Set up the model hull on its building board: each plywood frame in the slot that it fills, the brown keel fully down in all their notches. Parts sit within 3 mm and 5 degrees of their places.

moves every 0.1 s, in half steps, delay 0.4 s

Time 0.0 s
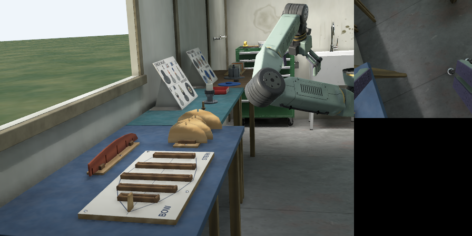C513 R615555659520584550575519437120e563556567

hold
B503501499
B513505496
B525511493
B538516490
B547520487
B554522484
B558524483
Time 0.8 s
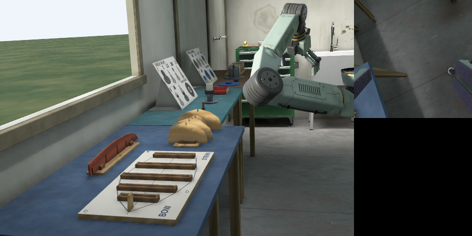C513 R613555659520584550575520436120e561556567

B559524483
B556523484
B550520486
B543518488
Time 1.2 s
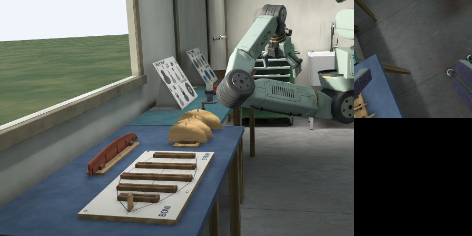C513 R594555657522584549572519433120e541556567

B532513491
B520508494
B508503497
hold
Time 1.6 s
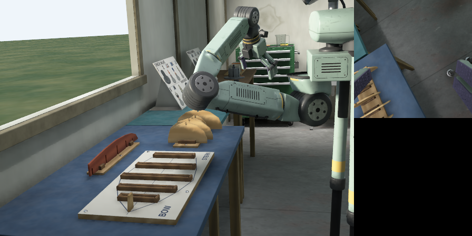C513 R573555656525584548569519430120e515556568

hold
hold
hold
hold
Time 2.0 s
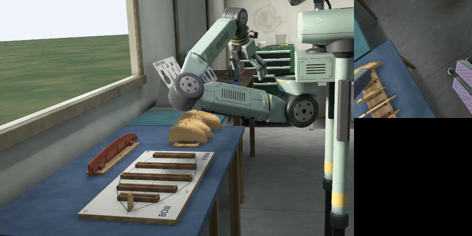C513 R566555656526584547568519429120e504556570

hold
R478510500500500500460
R452522502500496500460
R431530502500478497460
R425534501499460496460
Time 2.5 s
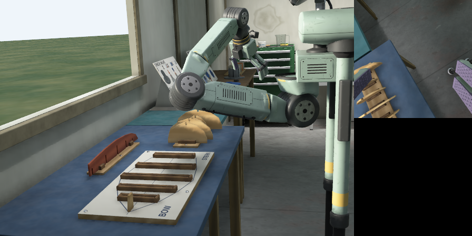C513 R566555656525584547568519429120e505556570

R434532500498448494460
R444526500497440492460
R454522500498438494460
R458520500498440494460
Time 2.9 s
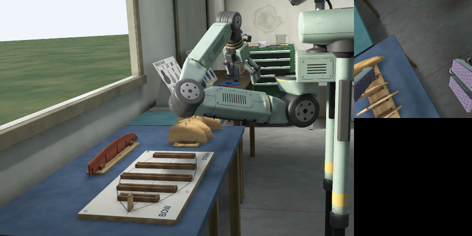C513 R558559656523584549573519434108e504562565

R461518500498442494460e523460470
R461518500497440492467e521456478
R466516500498440494500e523450484
R466516500498438494500e523446491
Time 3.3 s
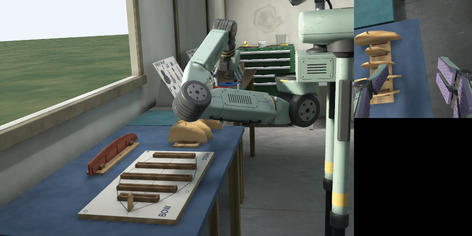C513 R545565656506584554594513469072e508560553

R466518500498440494500e524444496
R466518500498440494500e518448505
R464518498497440492500e502470523
R464518498499440491500e486492539
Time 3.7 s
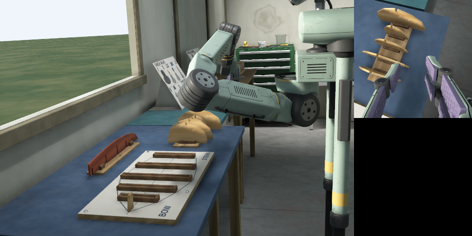C513 R537569656487585551599508512036e513551547

R463522499500438493500e484496543
R461524500498440494500e485496545
R457526498497440495500e486498546
R453530499498442494500e492492537
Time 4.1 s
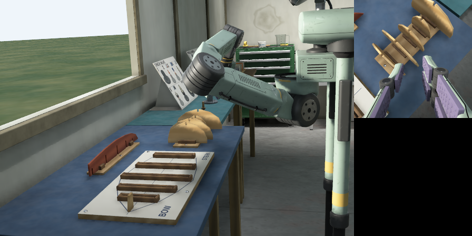C513 R529573656471587540584504554030e516541549

R441542500498448494500e494494523
R432552501499460496500e495504513
R445552502499478498500e492516506
R466542500
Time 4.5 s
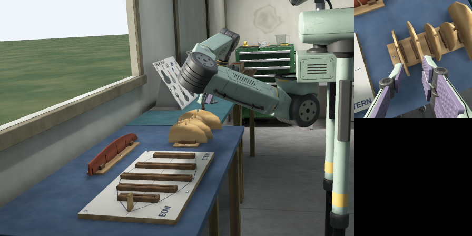C513 R521578655462589523552501585030e513541558

R486524500500500500500
R496508501
hold
R500500500
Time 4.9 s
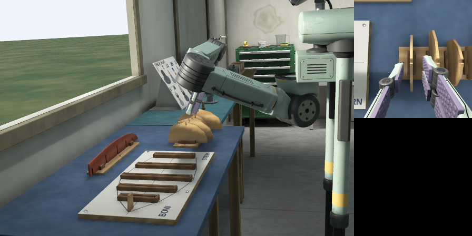C513 R508588656460591510525500597030e511542562

R500502500
R497518502
R494536502
R492552503501500502500
R491556504
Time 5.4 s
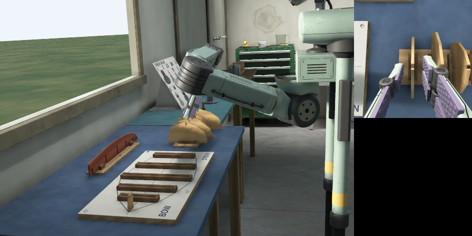C513 R506591656460591510525500597030e511543562

R492552503
R494540502
R497522500
hold
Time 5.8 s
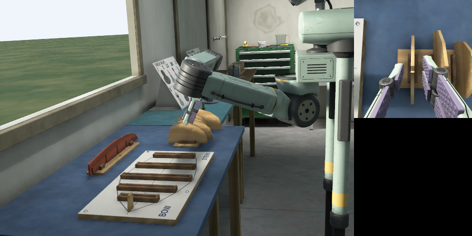C513 R505598656459591510525500597030e510546562

R500500500
hold
R500500500500500500470
hold
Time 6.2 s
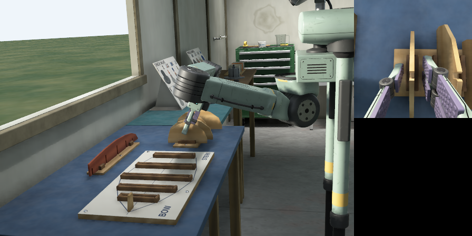C513 R503607656459591510525500597030e508550562

hold
hold
hold
hold
hold
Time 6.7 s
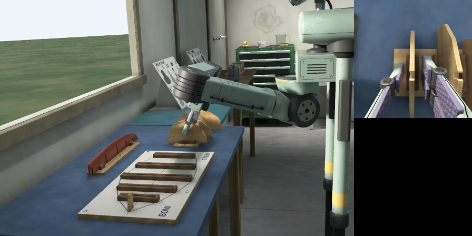C513 R503607656459591511525500597028e508550562

hold
hold
hold
R500496500
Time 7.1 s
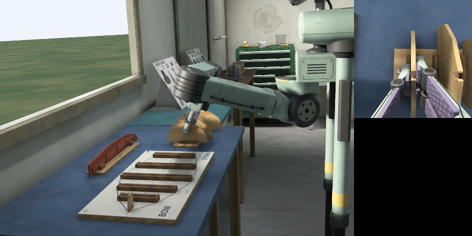C513 R503607656459591511525500597005e508550562

R500476500
R499454498
R495448486
R490452468
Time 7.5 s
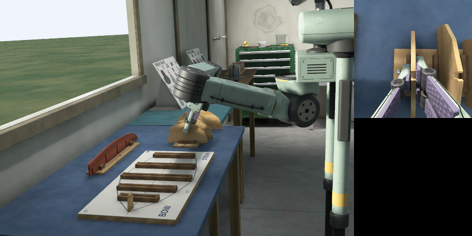C513 R503607656459591511525500597005e508550562

R484462438
R477470411e531516408
R473476395
R472484393
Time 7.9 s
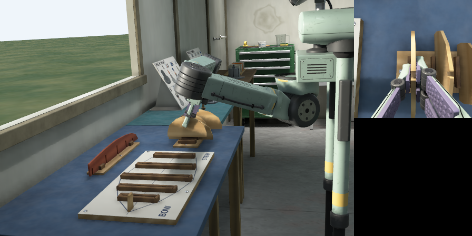C513 R503599655459591511525500597005e510547560

R472488393500500503500
R472490393
R471492389500498503500
R472494390500498503500
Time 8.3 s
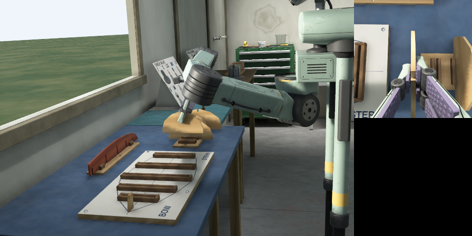C513 R499592638459591511525499597005e517549542

R471496391500500503500
R471496391500500503500e573550437
R471498389
R473500392500498503500
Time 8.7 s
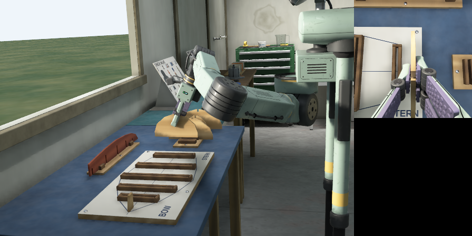C513 R494590618458590512525499597005e531556521

R472502390501500504500
R471502391501500504500
R471504391
R472506393
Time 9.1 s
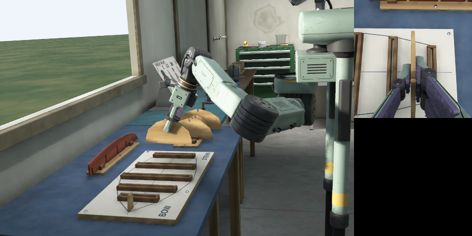C513 R487589592456589512525499597005e547567507

R473510395498498501500
R472514393
R474520396
R476526407
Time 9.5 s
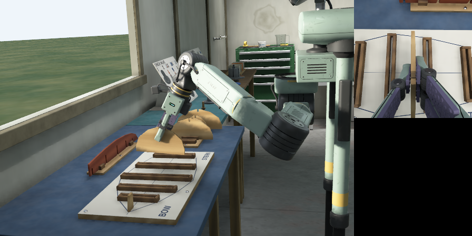C513 R481589568454588513525499597005e563576499

R483530434500500503500
R490532461
R495520486
hold
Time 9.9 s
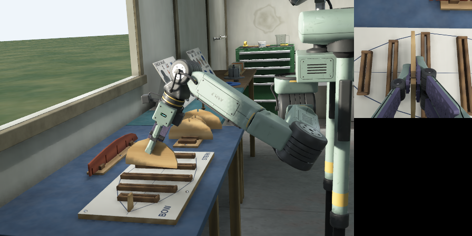C513 R476592548453588512525500597005e572582497

hold
R501500502
hold
hold
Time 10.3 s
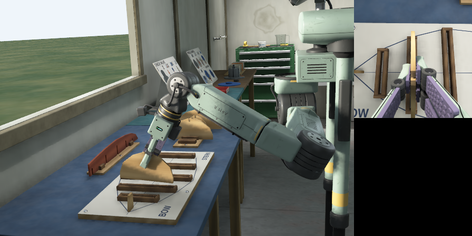C513 R473598535452587512525500597005e576587496

R497502500
R493506497502502499500
R494510499
R497514500
R502514499
R504514499
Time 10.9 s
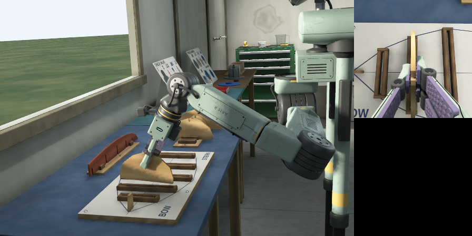C513 R473599535452587512525500597005e576587496

R504510499
R504510499499500498500
R502508499498500494500
R498510501497500492500
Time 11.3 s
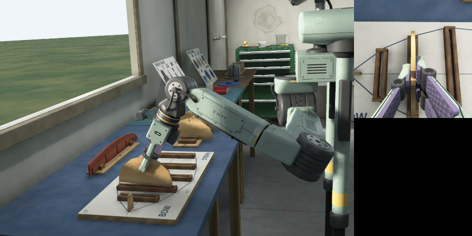C513 R472601535453587513526499597005e576589496

R496512501498500490500
R496510501499500491500
R496506501498500494500
R498502501
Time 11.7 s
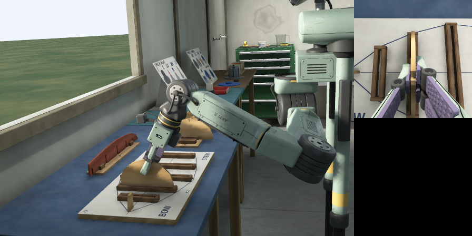C513 R473603535454588513526499597005e576590497

hold
hold
hold
R500502500500500500524
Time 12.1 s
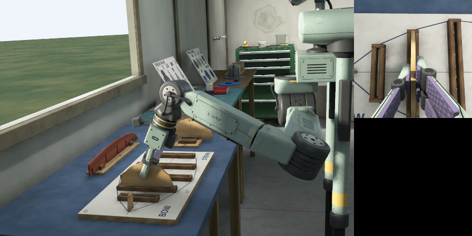C513 R472605535459591511525499597005e573588497

hold
R500500500
hold
hold
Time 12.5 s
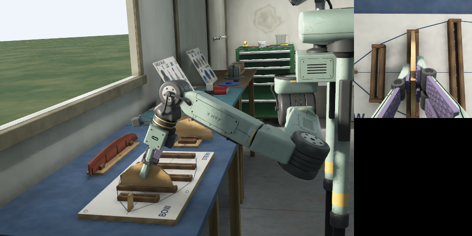C513 R472605535459591511525500597005e573587497

hold
R500496500
R504478499e496496501
R512454499
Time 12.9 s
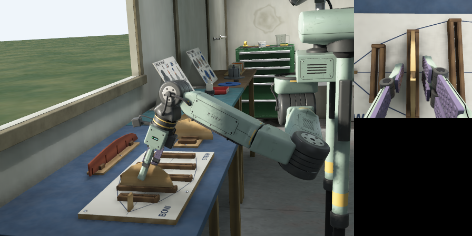C513 R472606535459591511525500597030e573588497

R518430505
R524414513
R529416538
R533428565
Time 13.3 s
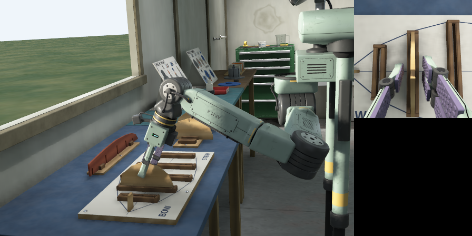C513 R473602535459591511525499597030e573587497

R532448585
R532462595
R531476598
R532482602500500497500
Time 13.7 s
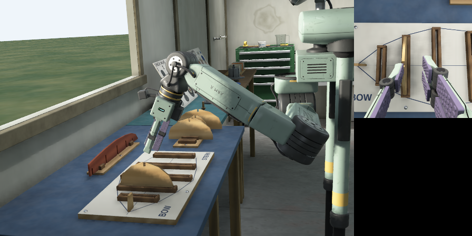C513 R478586541459591511525500597030e572578496

R532488605
R529492604
R528496603
R526500604
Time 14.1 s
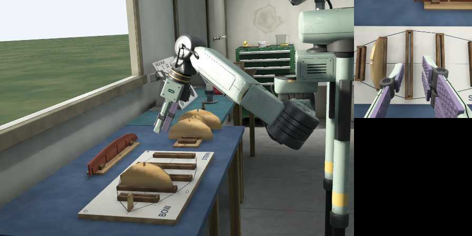C513 R484578558459591511525500597030e566568498

R526504604
R527506605e437458549
R526506604499500498500e434456556
R525508602
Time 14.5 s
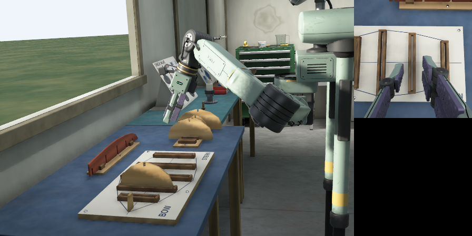C513 R491576583460591510525500597030e556559503

R525510602
R526512604e438462575
R523514603e423490585
R522516602502500499500e428494592
